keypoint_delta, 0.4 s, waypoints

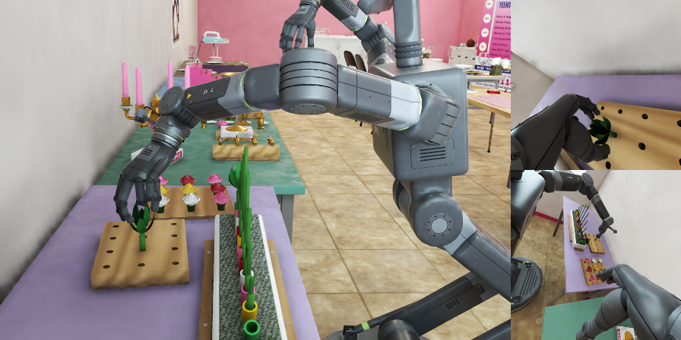R 145 105 1585, 0 100 0, -53 0 -85, 96, tips 15 -12 123, 21 106 124, 4 106 125, -13 107 122, -28 104 102. L -218 381 954, 0 100 0, 58 0 81, 56, tips 15 -11 125, 24 -81 126, 7 -82 126, -10 -40 66, -21 -39 60. Base. Camera 501, 1 29 96, 100 -3 0

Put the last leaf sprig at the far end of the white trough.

R500500500501499500501500500 L501508500482501474518501525t500490500i500514500m500512500r500500500l500500499 B500500500
